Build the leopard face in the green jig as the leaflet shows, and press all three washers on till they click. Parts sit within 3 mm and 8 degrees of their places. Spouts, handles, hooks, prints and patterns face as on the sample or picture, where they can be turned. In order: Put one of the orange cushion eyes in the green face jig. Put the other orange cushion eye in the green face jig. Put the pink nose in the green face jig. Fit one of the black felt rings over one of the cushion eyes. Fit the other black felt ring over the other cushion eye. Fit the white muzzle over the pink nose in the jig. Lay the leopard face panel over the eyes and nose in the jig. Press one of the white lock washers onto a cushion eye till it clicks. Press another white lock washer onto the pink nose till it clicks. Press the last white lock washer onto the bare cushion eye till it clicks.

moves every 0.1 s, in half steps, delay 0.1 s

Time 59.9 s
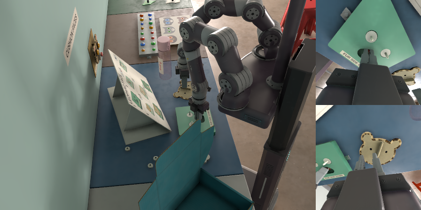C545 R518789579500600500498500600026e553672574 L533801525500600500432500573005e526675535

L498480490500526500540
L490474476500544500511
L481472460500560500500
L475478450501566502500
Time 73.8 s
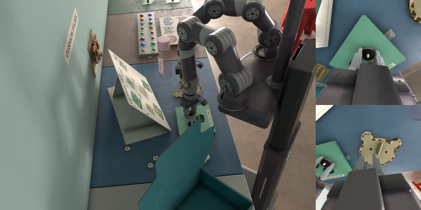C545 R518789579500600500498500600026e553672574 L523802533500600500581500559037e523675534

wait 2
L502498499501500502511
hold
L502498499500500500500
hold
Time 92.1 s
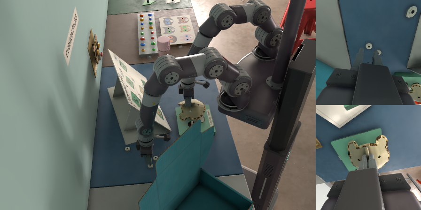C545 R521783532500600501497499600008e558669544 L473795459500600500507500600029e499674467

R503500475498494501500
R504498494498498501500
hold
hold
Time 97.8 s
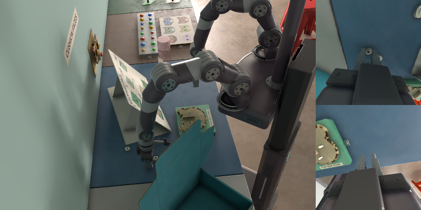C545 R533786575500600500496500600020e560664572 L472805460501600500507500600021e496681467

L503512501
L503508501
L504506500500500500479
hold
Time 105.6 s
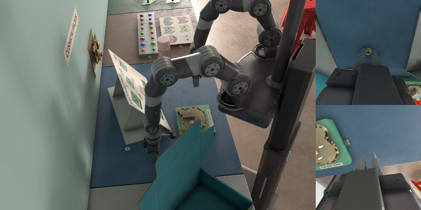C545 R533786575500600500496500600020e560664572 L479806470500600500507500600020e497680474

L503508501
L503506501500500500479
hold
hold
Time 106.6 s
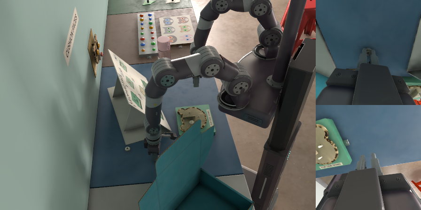C545 R533786575500600500496500600020e559664572 L479806470500600500507500600013e496681474

L535422533
L555438553500502500500
L569462567
L574484573
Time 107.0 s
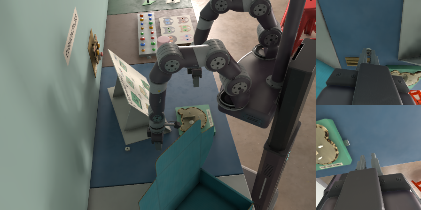C545 R534786575500600500496500600020e560664572 L486792477499600500508501600013e503667479

L576496574
L579500576
L579498576500502500500
L579498576
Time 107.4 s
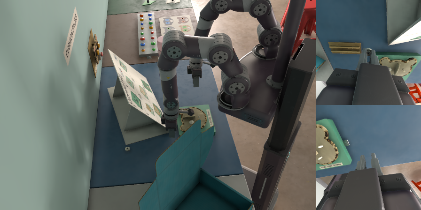C545 R533786575500600500496500600020e559664572 L499790491500600500508500600013e507664493

L579498576502502499500
L579498576
L579500576
L576500574504502498500
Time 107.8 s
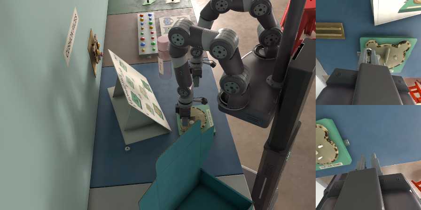C545 R533786575500600500496500600020e560664572 L518790509499600499509502600013e515664512

L572498570
L556498552
L537500532
L519500514
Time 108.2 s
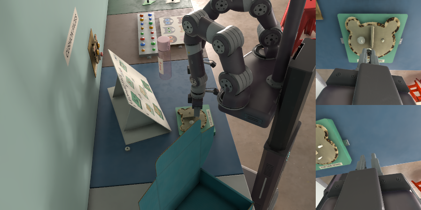C545 R534786576500600500496500600020e559664572 L532790524499600499510501600013e529664529

L506500504
hold
L502498499
L502500499
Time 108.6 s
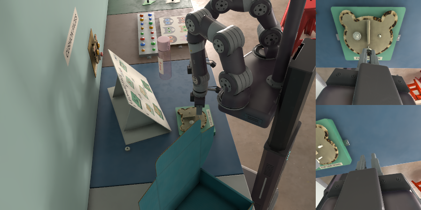C545 R533786575500600500496500600020e559664572 L534791526500600500510500599013e531664531

L502512499
L500522500
L498522501
L499518498
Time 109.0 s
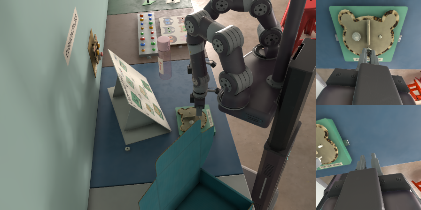C545 R534786575500600500496500600020e560664572 L534793526500600500510500600013e530667532

L502514499
L504512498
L502512499
L502514499
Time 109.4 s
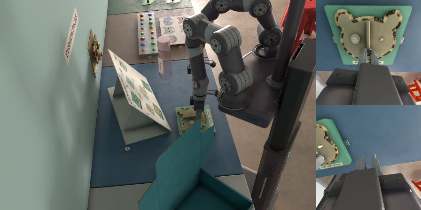C545 R533786575500600500496500600020e560664572 L534797526500600500510500600013e529671533

L502518499
L500522500
L499524498
hold
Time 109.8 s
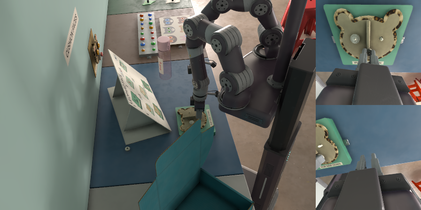C545 R534786575500600500496500600020e559664572 L534797526499600500510500600013e529671533

hold
L502510499
L502500499
L502498499
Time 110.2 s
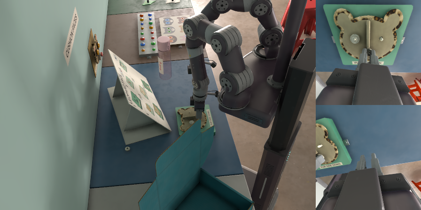C545 R534786575500600500496500600020e559664572 L534797526499600500510500600013e529671533

L502498499500500500510
L503498501500500500505
hold
hold
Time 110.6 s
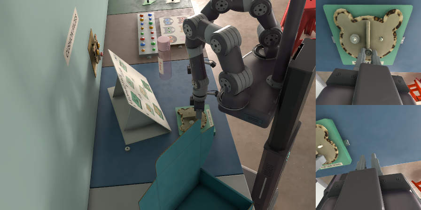C545 R533786575500600500496500600020e560664572 L534797526500600500510500600018e529671533

L502496499
L501482497500502500500
L498468494500506500515
L480472482500516500500
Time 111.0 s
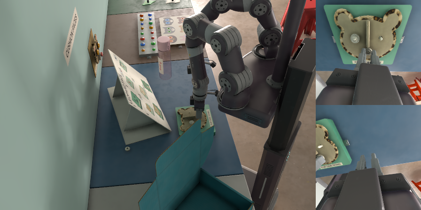C545 R533786575500600500496500600020e560664572 L534797526500600500510500599018e530669533

L461484469500526500500
L448494459500532500500
L442500455499536503500
L441502451499536503500
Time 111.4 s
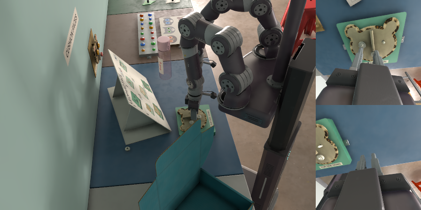C545 R534786575500600500496500600020e560664572 L526792520501600500528499596033e523665523

L440500449498536501500
L439500447498536501500
L436502444499538503500
L431502442499538503500
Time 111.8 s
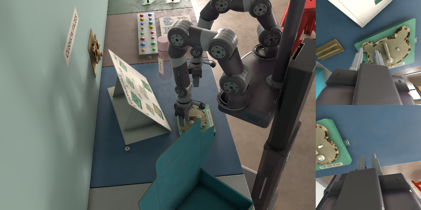C545 R533786575500600500496500600020e560664572 L513792509501600500553499585033e512665509

Re502500499 L429504438498538501500e460506439
Re504502498 L426504437498536501500e455508443
L424504441499536503500
Re498500501 L427504454502530504500e495514452
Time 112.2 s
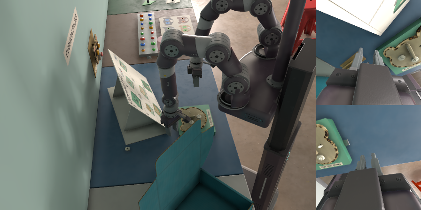C545 R533786575500600500496500600020e560664572 L497793495501600500575499567033e503666495

L432502466507526506500
L432500472512524508500
L424504478515526509500
L411510485517526510500
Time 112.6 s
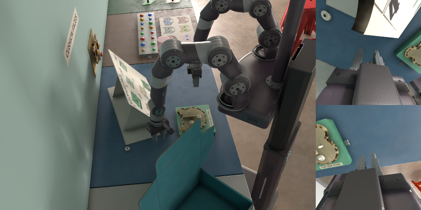C545 R534786575500600500496500600020e560664572 L481794487498600506587499549033e504670485

L403512495522526511500
L398514505524526510500
L398514510524524510500
L409510510524520510500
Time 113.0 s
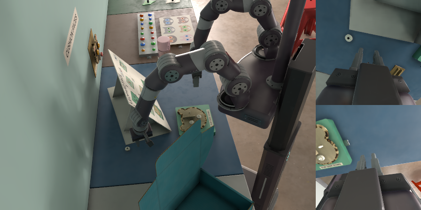C545 R533786575500600500496500600020e560664572 L460797485494597523595499531033e500682478

L434508508518514508500
L459506506510508504500
L482502503
hold
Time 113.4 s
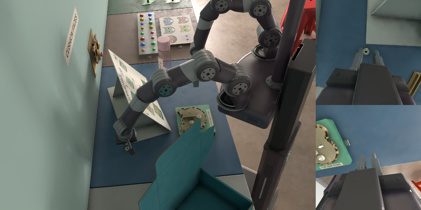C545 R533786575500600500496500600020e560664572 L444799486493593536598499520033e494694474

L503498503501500502500
hold
hold
L502514506500500500488
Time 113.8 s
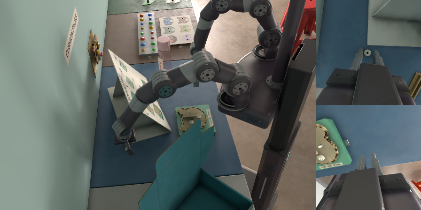C545 R533786575500600500496500600020e560664572 L443799487493593537598500519033e494695474

L504528509
L503526507
L503518503
L502512499
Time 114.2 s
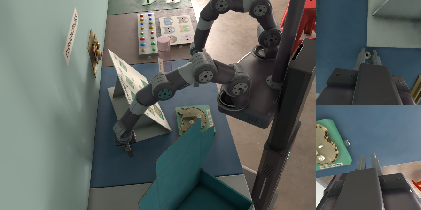C545 R533786575500600500496500600020e560664572 L444803488493593537598500519021e494699475

L502508499
hold
L504506500499500498479
hold
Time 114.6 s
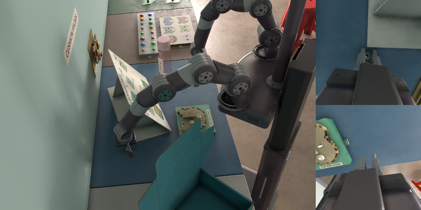C545 R534786575500600500496500600020e560664572 L443805488492593537598501519021e493701475

hold
L503508501500500500500
hold
hold
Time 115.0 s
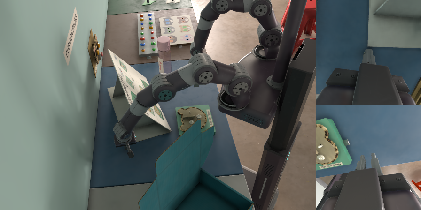C545 R534786575500600500496500600020e560664572 L443805488492593537598501519000e493700475

L505502502
L503492501500500500533
L502482504
L503472507500500500500
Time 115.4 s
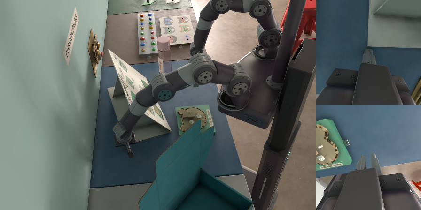C545 R533786575500600500496500600020e560664572 L443804488492593536598500519015e493700475

L506472510
L506478508
L502486506
hold
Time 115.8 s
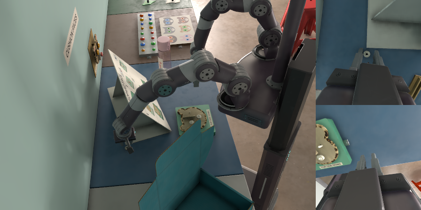C545 R534786575500600500496500600020e560664572 L443799489492593536598500519033e494695476

hold
hold
L502514499500500500488
L501526497
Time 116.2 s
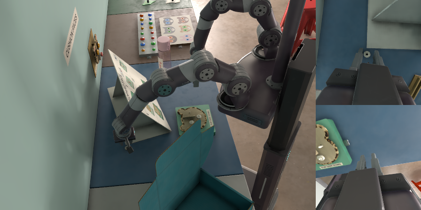C545 R533786575500600500496500600020e560664572 L443799489493593536598500519033e494695476

L499524498
L500518500
L503514501
L503510501
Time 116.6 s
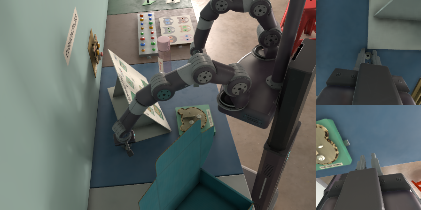C545 R533786575500600500496500600020e560664572 L443805489493593536598500519021e493700476

hold
hold
hold
L504502498491500499500
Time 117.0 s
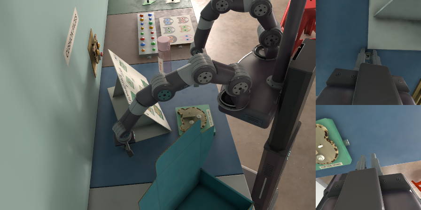C545 R534786575500600500496500600020e560664572 L442805489493593536598500519021e493701476

L504498498481500497500
L504498500479500496500
L503500501480500498500
L504502500487500499500
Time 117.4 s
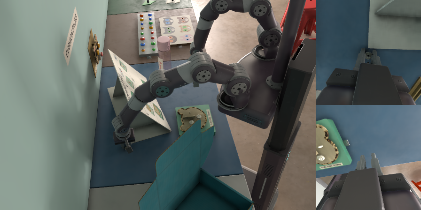C545 R533786575500600500496500600020e560664572 L442805489495597525598500519021e492699479

L504504500
L504506500
hold
L504504500500500500479
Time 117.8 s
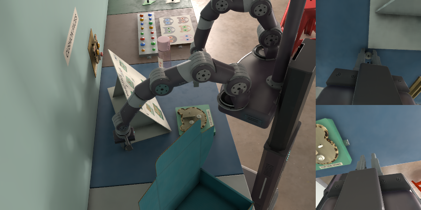C545 R534786575500600500496500600020e560664572 L443806489495598520598500519021e492698481

hold
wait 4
L503496501
L506486500
L523474493496498500500
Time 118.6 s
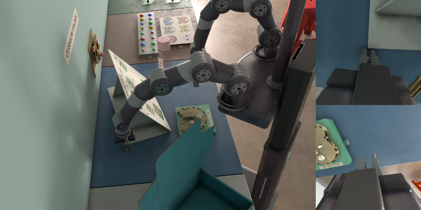C545 R533786575500600500496500600020e560664572 L443806489496598520598500520012e492698481

L545468483490496498500
L572468475488492496500
L593470468485490495500
L604470474482490494500
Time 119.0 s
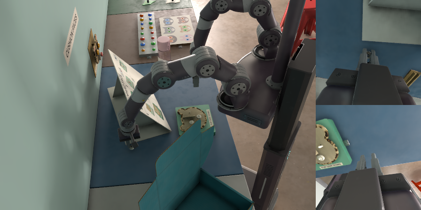C545 R533786575500600500496500600020e560664572 L451800485496599515597501523012e496688481

L607468486482488492500
L606466506486488493500
Re502500499 L603468524490490496500e533444527
L597474546495488498500
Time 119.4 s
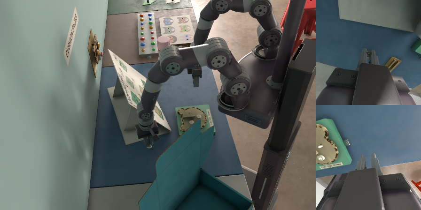C545 R533786575500600500496500600020e560664572 L474794483499600502595501531012e504673484

L590482566499488498500
L584490578501488497500
L578494583502488499500
L573496587506488500500
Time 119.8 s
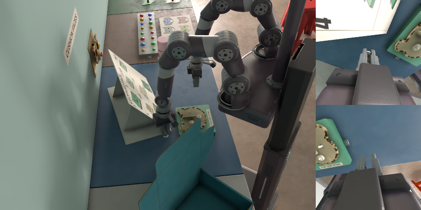C545 R533786575500600500496500600020e560664572 L493790496499600499592501540012e512665494

L572498589510488502500
L570498590513488505500
L566496592518488508500
L568496591520488507500
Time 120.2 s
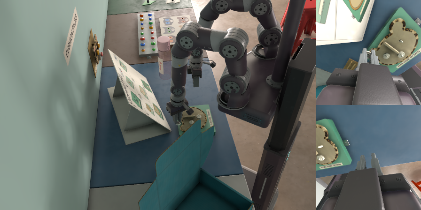C545 R533786575500600500496500600020e560664572 L508790515496600504588502548012e525665506

L563496584518490506500e581514508
L542498560512492504500e545506509
L522498537510496502500e523502503
L514498524507498501500
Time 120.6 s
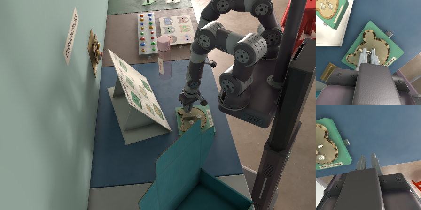C545 R534786575500600500496500600020e560665572 L520790531489598514584501555012e542667509

L512498514503498501500
L509498505
hold
L503498501
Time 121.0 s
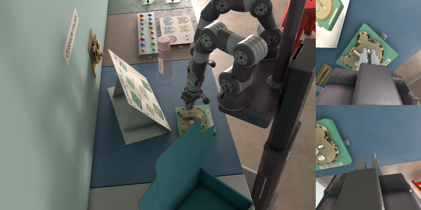C545 R533786575500600500496500600020e560665572 L522790535488598517583500556012e544668509

hold
L503504501
L502512504
L500518506502500499500
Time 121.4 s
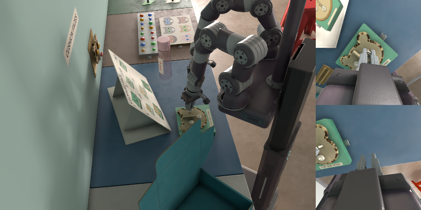C545 R533786575500600500496500600020e560665572 L522790535489598517583500556012e544668509

L502516504e485510515
L503510501e484506520
L500516500
L498518496
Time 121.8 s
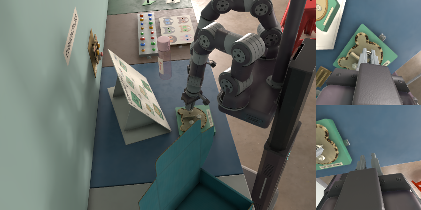C545 R534786575500600500496500600020e560664572 L522793536489598518583499556012e543670511

L502502499500500500500
hold
hold
hold
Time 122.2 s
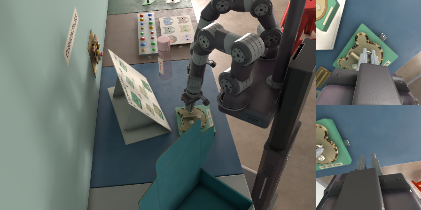C545 R533786575500600500496500600020e560665572 L522793536489598518583499556012e542670511

hold
L500494500500514500500
L501492502499526503500
L501494502499530503500
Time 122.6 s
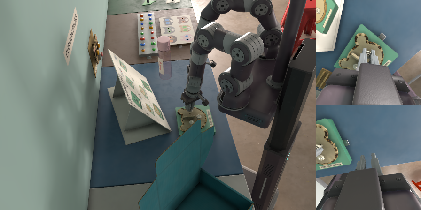C545 R534786575500600500496500600020e560665572 L522792536490598518587499550012e542670512

L501496502500530500500
L502498499500518500500
L502500499500506500500
hold
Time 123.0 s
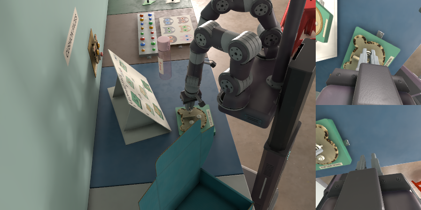C545 R533786575500600500496500600020e560665572 L522792537493598519594500535012e539669513

hold
hold
L502500499
L504504498
L504506498
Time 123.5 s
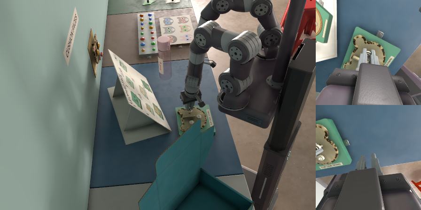C545 R533786575500600500496500600020e560665572 L522792537493598519594500534012e539669513

L504508498
L502510499
L502510499
L502510499
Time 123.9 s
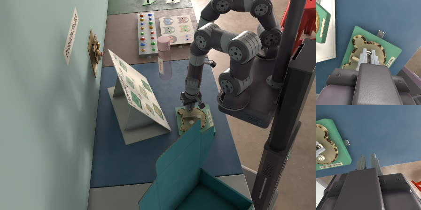C545 R533786575500600500496500600020e560665572 L522795537493598519594500534012e539671513

L502508499
hold
hold
hold
